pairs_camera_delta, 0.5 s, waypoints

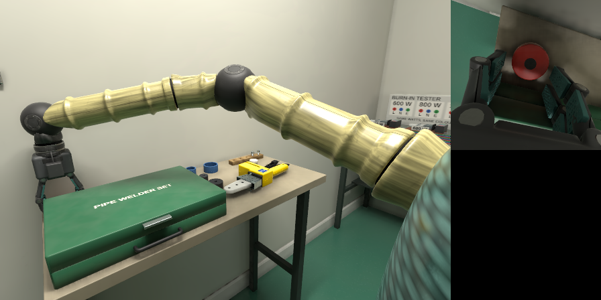R -444 148 640, 2 96 28, 79 -18 58, 66. Base. Camera 1142, -2 -96 -28

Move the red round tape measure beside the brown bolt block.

position x=+0 y=+3 z=+1 rotation rx=+0.0 ry=+0.0 rz=+0.0 grip=-39 | base forward=+0 left=+0 turn_left=+0.0
